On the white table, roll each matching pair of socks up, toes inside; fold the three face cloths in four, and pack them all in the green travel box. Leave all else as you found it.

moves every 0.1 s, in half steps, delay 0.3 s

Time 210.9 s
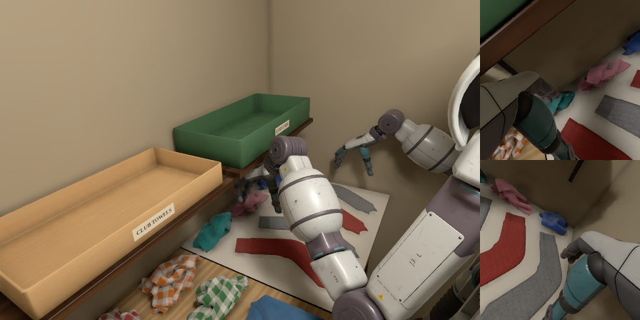C524 R614649550500600501420499560119t521486652i530630654m506630655e718642473 L509640472500600500580500440119t521513652i530370654m506370654e561644362

hold
R494502501t500502501i500499501m500499500 L506500501t500498501i500502501m500501500
R484502502t500506502i500496501m500498500 L516500500500504500500t500494502i500504501m500502500
R470504502500498500500t500503501i500497501m500497500 L532502500500506500500t500497501i500503501m500503500
R457506505500496500500t500506501i500495501m500496500 L544504499500508500500t500498501m500501500
R449506504500494500500t500514503i500493502m500493501 L554504500500510500500t500498500i500503500m500503500
R447508504500494500500t500502500i500501499m500498500 L558506503500510500500t500499500i500501500m500501500
R447508502500494500500t500500499i500504498m500496500 L560508507500510500500t500490502i500506501m500504500
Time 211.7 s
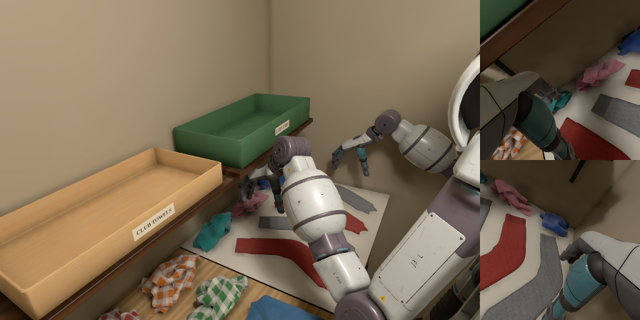C524 R608650550500600501420500559114t521491653i530623656m506627654e714643475 L515640472500600500578500437116t521509653i530373655m506372654e563645361

R447508502500492502500m500497499 L560510507500510500500t500499500i500500499m500502500
R448510500500492502500t500501499i500499499m500496500 L559510509500510500500t500496500i500504500m500505500
R448510498500492502500i500496500m500496500 L559510509500510498500i500502499m500505500
R448512498500492500500t500505500i500495500m500495500 L559514511500510498500t500498499i500505500m500505500
R448510496500490500500i500496500m500495500 L559514511500510498500t500497500i500504500m500505500
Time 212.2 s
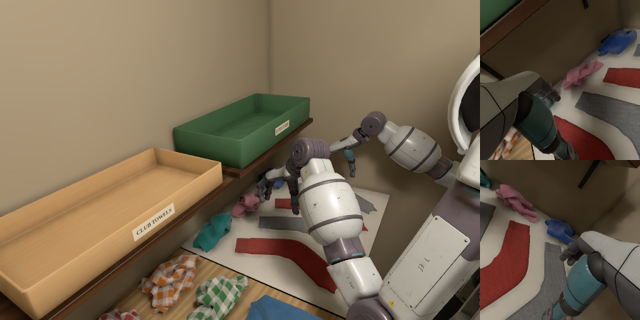C524 R595652551500600500416500555106t522496653i530622655m506621654e705644481 L529642473499600500572500430107t522504654i530378655m506376654e569647359

R448512496500490500500t500505500i500496500m500495500 L561516513500512500500t500496500i500505500m500505500
R450512494500490502500i500496500m500496500 L563516515500512500500t500495500i500505500m500505500
R451512492500490502500t500505500i500496500m500495500 L563516515500510500500i500505500m500505500
R451512492500488502500i500496500e463504508 L562514517500510498500t500496500i500504500m500505500
R451512492500488500500t500505500i500496500m500495500 L562516519500510498500t500496500i500505500m500505500
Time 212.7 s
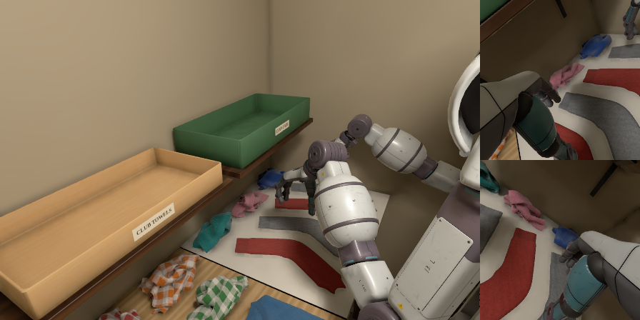C524 R582655550500600500412500548092t522502653i530615655m506614654e696644486 L545646476500600500565500424094t522499654i530386655m506384654e575649358

R451514490500488500500i500496500m500496500 L564518522500512500500t500496500i500504500m500505500e508502499
R449514488500488502500t500504500i500496500m500495500 L564522522500512500500t500496500i500505500m500505500e496498498
R449516488500486502500t500504500i500496500m500496500 L566524522500512500500t500496500i500504500m500505500e502500500
R449518486500484500500t500504500i500496500m500495500 L568528524500510498500t500496500i500505500m500505500e496500504
R451516486500484500500t500504500i500496500 L569528528502510498500t500496500i500504500m500505500e481496506
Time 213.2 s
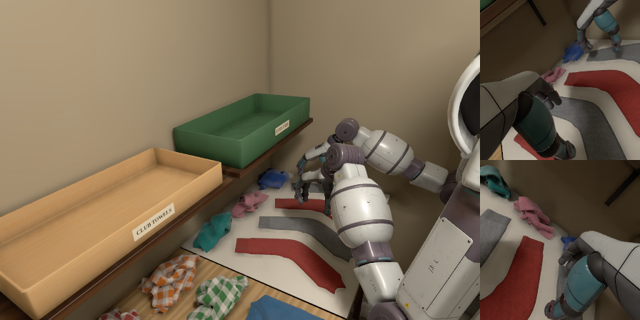C524 R570658548500600500408500539080t522508653i530609655m506608654e687645489 L561650481499600500558500418081t522493653i530392655m506391654e578650359

R450516484500484502500t500504500i500496500m500495500 L567530530500512498500t500496500i500505500m500505500e489496509
R450520482500482502500t500504500i500495500 L569534532500512498500t500496500i500504500m500504500e512502514
R450516482500482502500t500504500i500495500m500495500 L570532535500512500500t500496500i500505500m500505500
R452520478500480500500t500504500i500495500m500496500 L572538535500512500500t500496500i500504500m500504500
R450522478500480500500t500504500i500495500m500495500 L572540537500512498500t500496500i500505500m500505500
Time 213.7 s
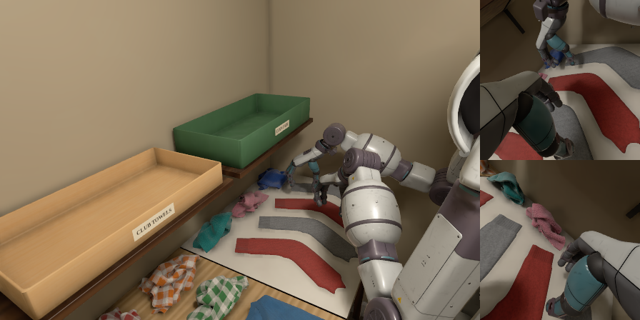C524 R557663544500600500403500525068t522514653i529603655m506601655e678644492 L578657488500600500550500413068t522488653i530399655m506399654e578650361

R448520478500478502500t500504500i500495500m500496500 L572538539502512498500t500496500m500504500
R454518480500482502500t500504500i500495500m500496500 L564534534502510500500t499496500i500504500m500504500
R466514484500486502500t500504500 L551528526502508500500t500496500
R481508490500490502500i500497500 L532516518t500496500
R493504495t500510499i500493499m500496499 L513506508500502498500i500502500m500501500
